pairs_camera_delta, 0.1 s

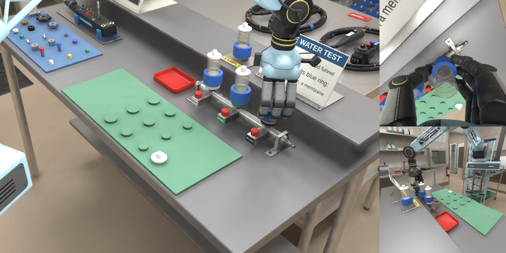R 219 -54 1183, -5 82 57, -1 57 -82, 51, tips 0 -35 176, 30 26 177, 0 39 179, -30 26 177. Camera 1626, 4 -80 -60

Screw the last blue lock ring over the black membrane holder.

position x=+1 y=+0 z=+0 rotation rx=-0.9 ry=+19.5 rz=+14.8 grip=-15 thumb thumb_x=+0 thumb_y=+12 thumb_z=-3 index index_x=+0 index_y=-1 index_z=+0 middle middle_x=+0 middle_y=-18 middle_z=-4 ring ring_x=+0 ring_y=+0 ring_z=+0
